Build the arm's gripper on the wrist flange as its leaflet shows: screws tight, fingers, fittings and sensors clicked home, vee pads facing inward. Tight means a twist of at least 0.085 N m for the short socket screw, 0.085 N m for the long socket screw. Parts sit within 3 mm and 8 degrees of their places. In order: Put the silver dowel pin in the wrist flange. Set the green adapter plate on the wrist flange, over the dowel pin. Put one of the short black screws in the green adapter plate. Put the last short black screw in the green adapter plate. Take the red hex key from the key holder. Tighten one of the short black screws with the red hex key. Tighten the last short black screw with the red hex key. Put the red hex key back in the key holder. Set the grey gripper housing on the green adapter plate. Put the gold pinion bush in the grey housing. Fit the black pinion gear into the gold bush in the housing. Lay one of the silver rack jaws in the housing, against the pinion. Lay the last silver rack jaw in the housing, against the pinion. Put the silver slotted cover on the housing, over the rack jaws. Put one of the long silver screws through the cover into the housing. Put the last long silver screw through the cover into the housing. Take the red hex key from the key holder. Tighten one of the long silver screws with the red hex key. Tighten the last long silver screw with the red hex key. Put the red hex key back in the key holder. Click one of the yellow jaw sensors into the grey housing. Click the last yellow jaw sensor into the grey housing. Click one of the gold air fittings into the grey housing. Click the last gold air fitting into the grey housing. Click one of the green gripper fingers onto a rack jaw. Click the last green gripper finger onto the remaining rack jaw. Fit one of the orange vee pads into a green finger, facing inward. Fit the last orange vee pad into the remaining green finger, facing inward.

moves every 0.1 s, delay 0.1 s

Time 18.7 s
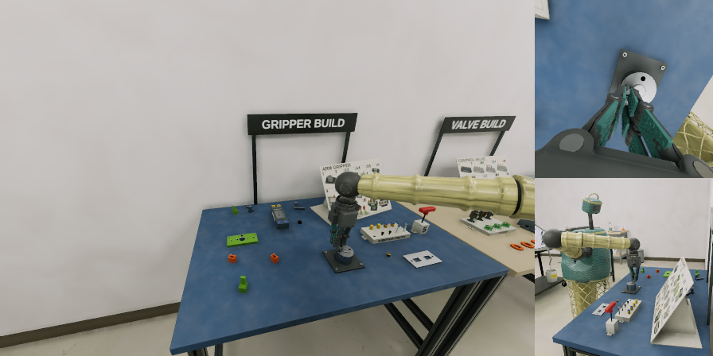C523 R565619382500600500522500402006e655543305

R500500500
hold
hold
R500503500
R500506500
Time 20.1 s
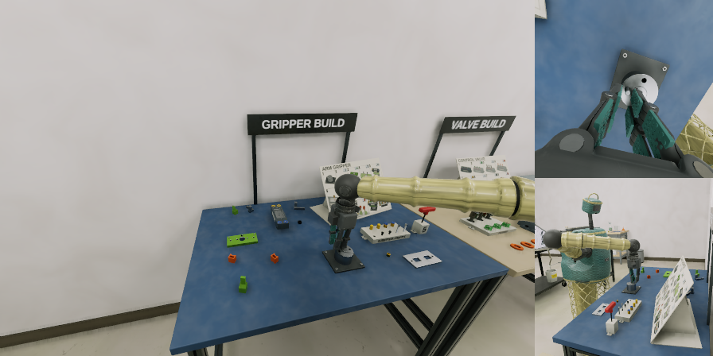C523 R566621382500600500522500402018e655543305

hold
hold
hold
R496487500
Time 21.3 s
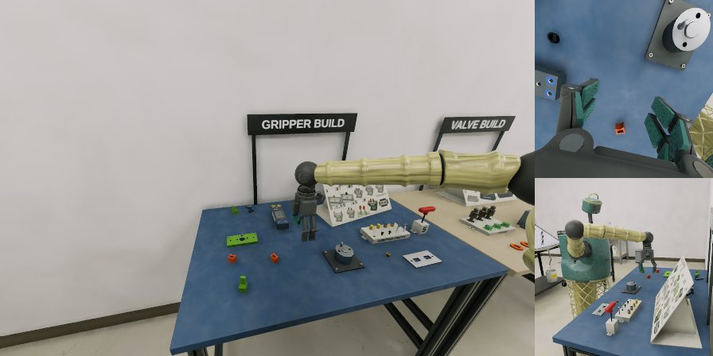C523 R527614391501600500521500402084e626532328

R439505514e449497532
R439505514e448499529
R440505514e448501527
R440507514e447503525
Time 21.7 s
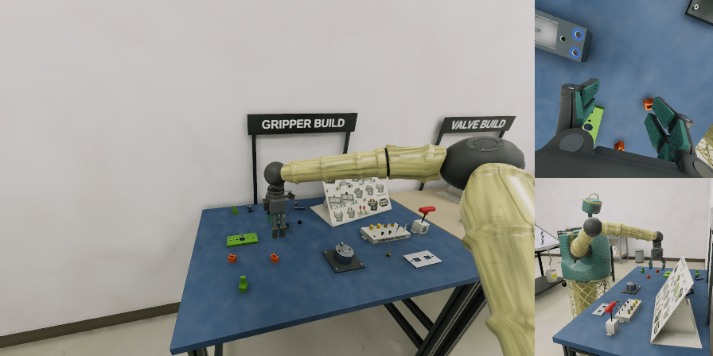C523 R500616398501600499521499402084e603531342

R442508514e447505522
R444511513e449508520
R451513512e455510517
R465515508e467510512
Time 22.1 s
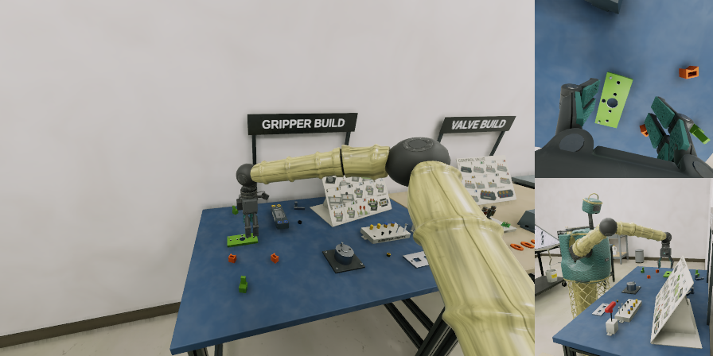C523 R479620403501600499521499402084e585533349

R480516505e481510508
R492513503e491508505
R499508501e499504502
Re502501500
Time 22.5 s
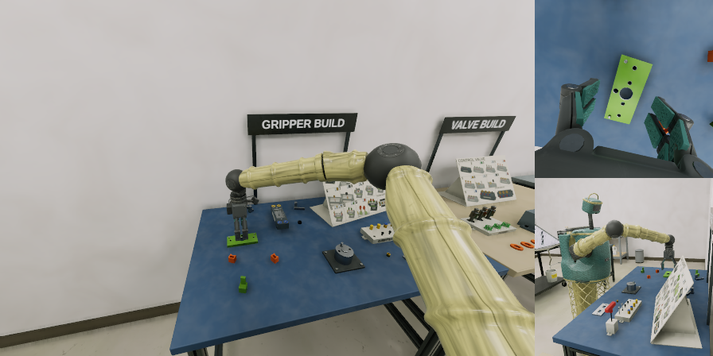C523 R471626405500600500521500402084e574537353

hold
R500500500
hold
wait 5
R502508499500500499486
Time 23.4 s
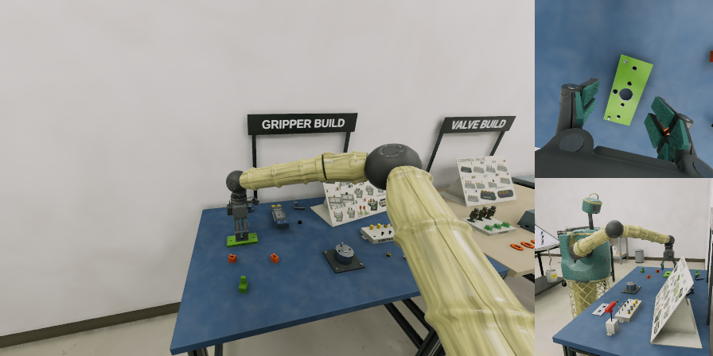C523 R471626405500600500521500402084e575537353

R502516498
R501518498e501509503
R500515499e502509503
R500510499
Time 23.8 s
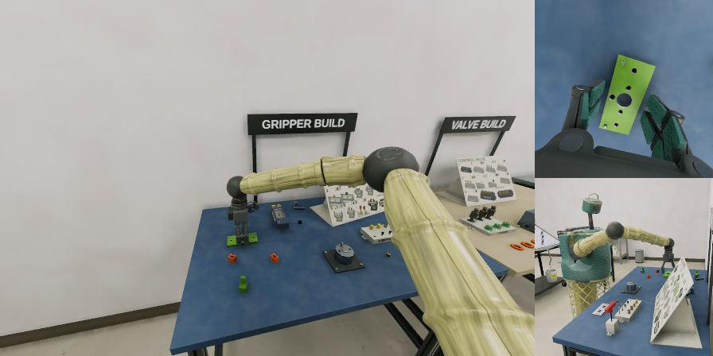C523 R471633404501600500521500402070e574539354

R499505499
hold
hold
R500500500500500500460
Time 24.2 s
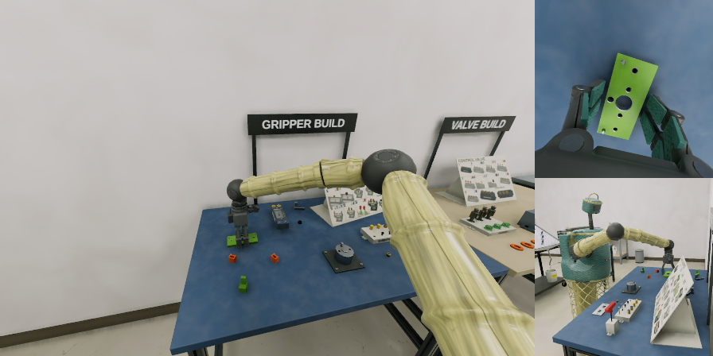C523 R471635404501600500521500402070e574541355

R500500500500500500460
R500500500500500500460
R500500500500500500490
R500500500500500500490
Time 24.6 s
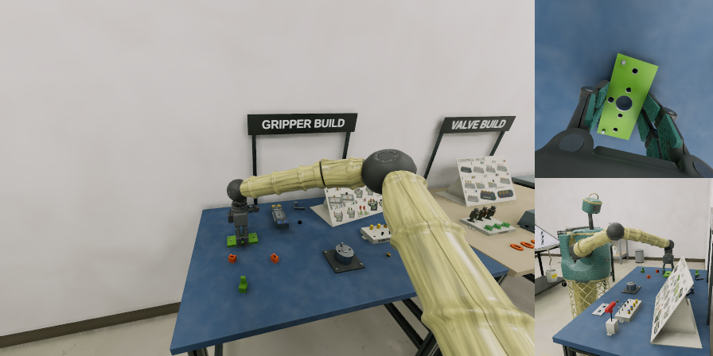C523 R471635404501600500521500402056e574541355

R500500500500500500490
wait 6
R500500500
hold
hold
R504487499
R512473497
R529466492e532483486
R546469488e548485482
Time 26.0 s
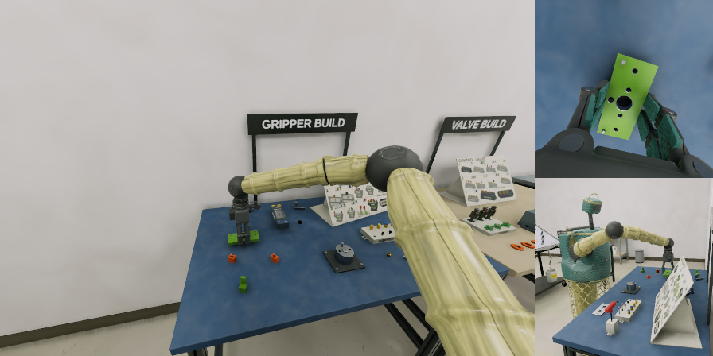C523 R476628403501600500521500402056e582536351

R557477486e555487478
R561483485e557490475
R560487484e556495474
R562489484e556497471
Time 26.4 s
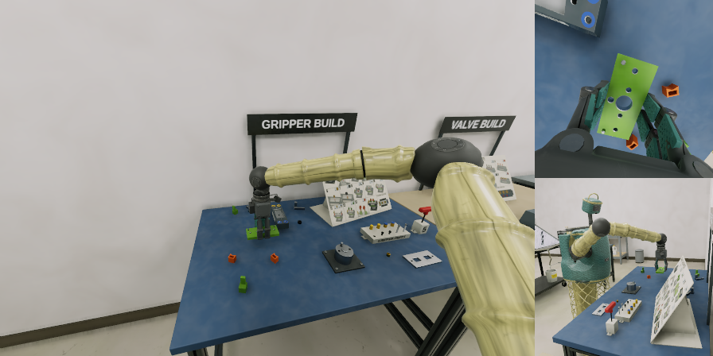C523 R500618397500600501521501402056e607531340

R562491484e554500469
R563491484e553502466
R563491484e553504463
R563490484e551507461
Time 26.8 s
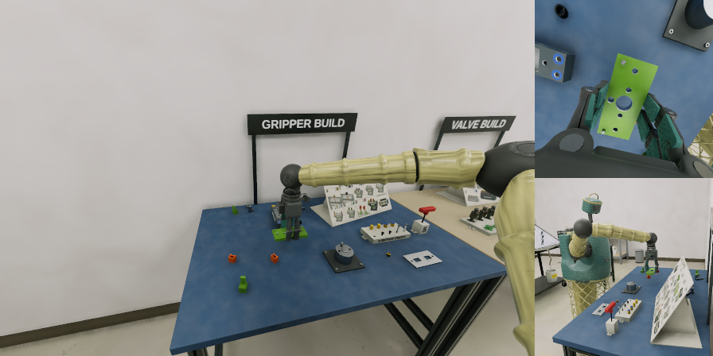C523 R528615390500600501521501402056e631532325

R561491484e548509460
R561492484e546512459
R560496484e543515459
R556500486e538517461
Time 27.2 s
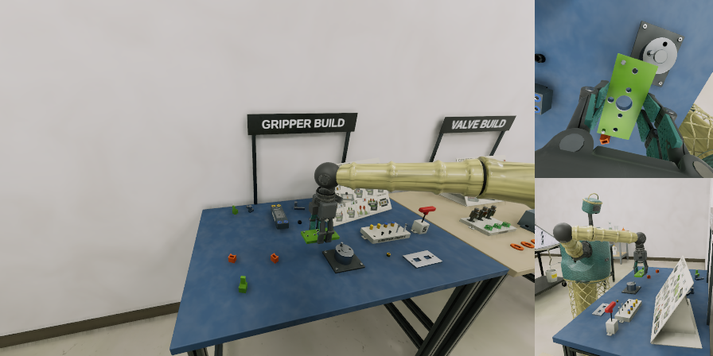C523 R555611383500600501521501402056e651538307

R542506489
R526511493
R512511497
R503507499500500500500
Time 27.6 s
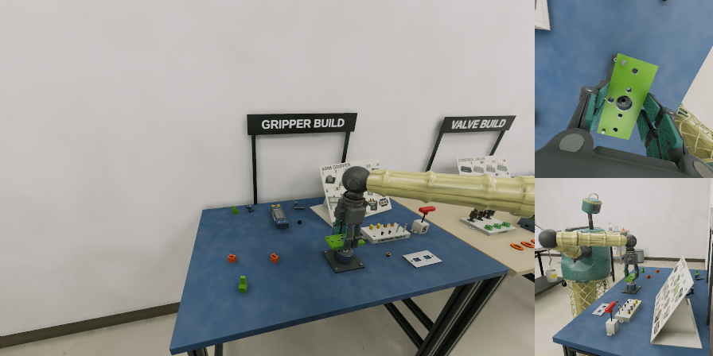C523 R571615379501600500521500402056e659543298

hold
hold
hold
hold
R499499500
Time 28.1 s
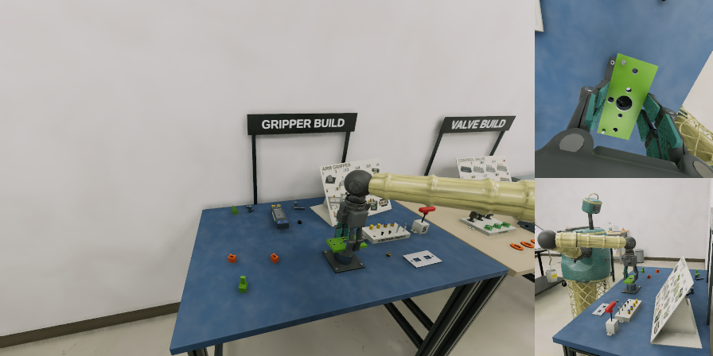C523 R571616379500600501521500402056e660544298

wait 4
R498501499
R498503499
R499504500
R499503500
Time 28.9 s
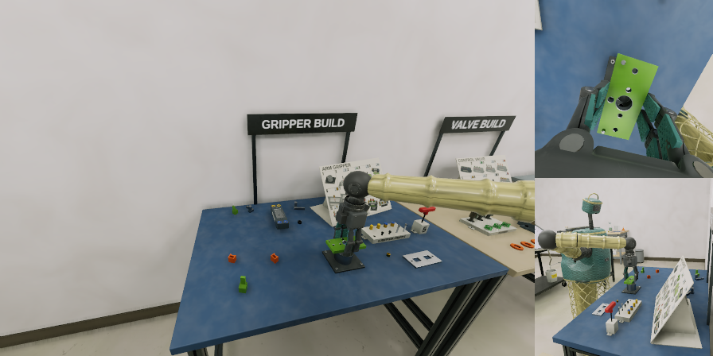C523 R571617378500600501521500402056e659544298

R499503499
R500503499
hold
hold
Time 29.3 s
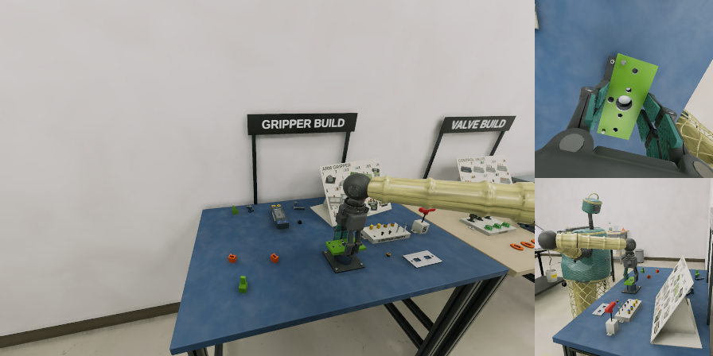C523 R571619378500600501521500402056e659544299

hold
hold
hold
hold
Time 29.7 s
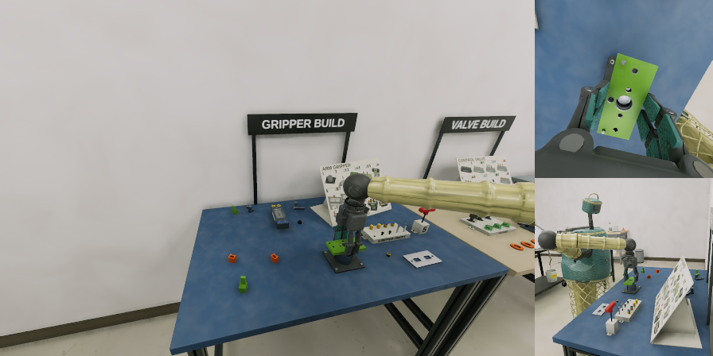C523 R571619378500600501521500402056e659544299

hold
hold
R499503499
R499508499
R499507500
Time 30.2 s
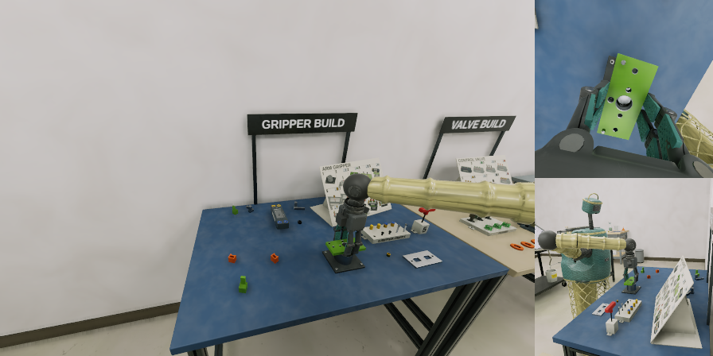C523 R571620378500600500521500402056e659545299

R499504500
R499501500500500500500
hold
hold
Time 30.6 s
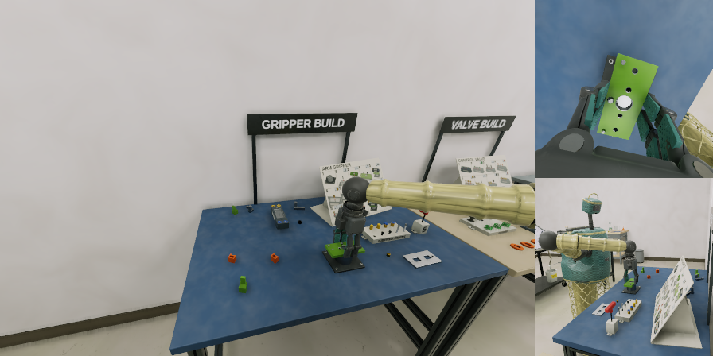C523 R571622378500600500521500402056e659545300

R499500500500500500512
hold
hold
hold
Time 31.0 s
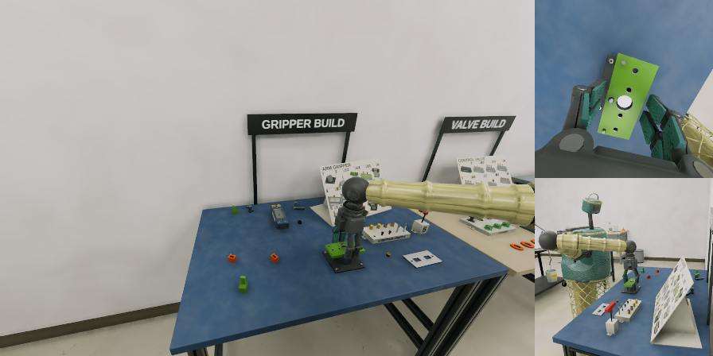C523 R571622378500600500521500402068e659545300

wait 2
R501487500e501500498
R505475503500500500460e503497494
R521473512500500500460e505498491
R538479521500500500460e508502488
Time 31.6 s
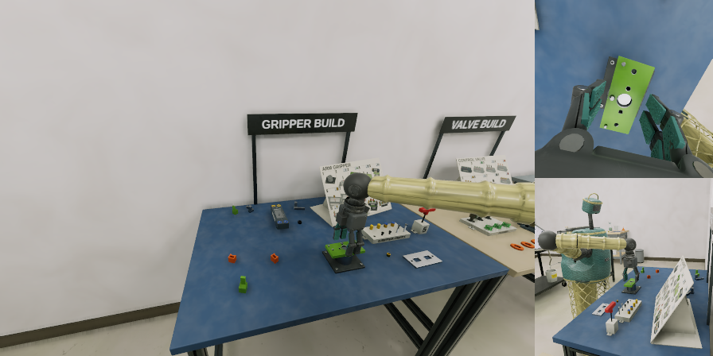C523 R573616380500600500521500402058e661544297

R548490528e508507490
R552498530e507509493
R553503530e506511496
R553506529
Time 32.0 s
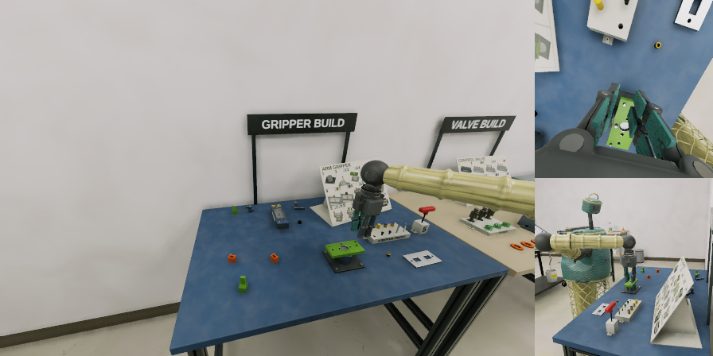C523 R595612392500600500521500402026e664548293

R551510527
R546512525
R534514519
R520514511e500507504
